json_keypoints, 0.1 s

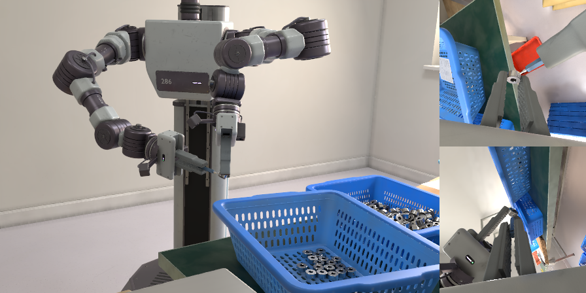R 604 219 123, 35 93 -14, -14 -9 -99, 8. L 621 267 112, 47 11 -88, -85 -22 -48, 19. Camera 1730 529 459, -94 -23 -23, -25 97 2
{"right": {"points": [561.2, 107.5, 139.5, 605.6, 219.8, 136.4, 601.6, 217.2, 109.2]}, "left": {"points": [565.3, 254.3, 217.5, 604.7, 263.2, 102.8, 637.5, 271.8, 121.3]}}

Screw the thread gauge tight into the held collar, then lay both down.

{"right": {"points": [562.0, 107.6, 138.9, 606.3, 219.9, 136.1, 601.3, 217.8, 109.0]}, "left": {"points": [565.5, 254.3, 217.7, 612.5, 265.2, 107.4, 629.6, 269.7, 116.9]}}
